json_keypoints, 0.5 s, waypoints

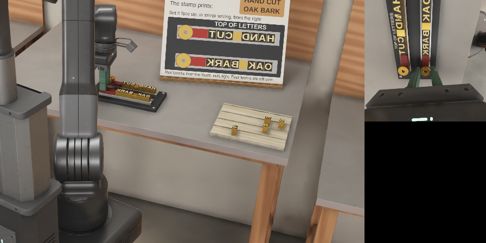R 486 219 897, 0 0 -100, -95 -32 0, 26. Camera -921 -749 1800, 77 38 -52, 48 -88 7
{"arm": {"points": [486.1, 219.5, 1016.7, 507.5, 226.5, 896.7, 464.3, 212.0, 896.8]}}

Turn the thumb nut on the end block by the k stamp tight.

{"arm": {"points": [485.8, 219.8, 1017.1, 515.1, 213.8, 897.0, 455.5, 225.3, 897.2]}}
